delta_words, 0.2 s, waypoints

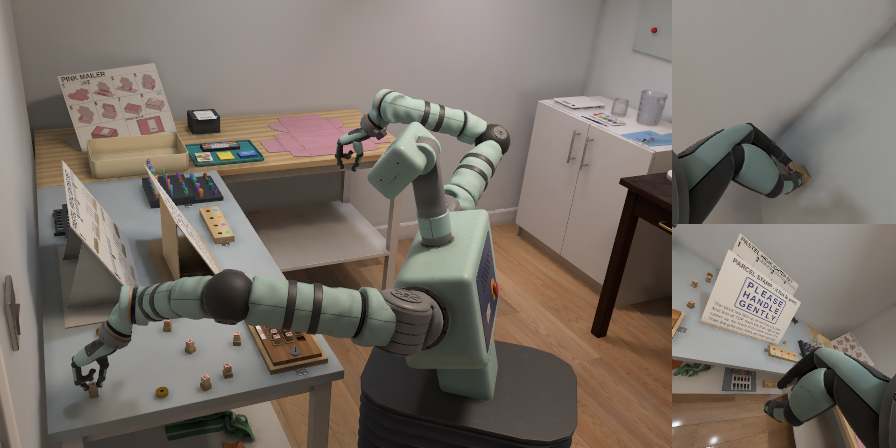R 67 666 1704, 0 100 0, -96 0 30, 10, tips 13 23 104, 13 55 105, 5 36 62. L -451 939 1111, 0 100 0, 90 0 43, 5, tips 13 -26 105, 13 -51 106, 5 -36 62. Base. Camera 970, 2 44 90, 100 -5 0

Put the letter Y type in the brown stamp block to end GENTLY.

R away 1 open 1t500500500i500500500m500500500 L left 1 up 1 cw 1 close 5t500497500i501506498m500500500 B500499500
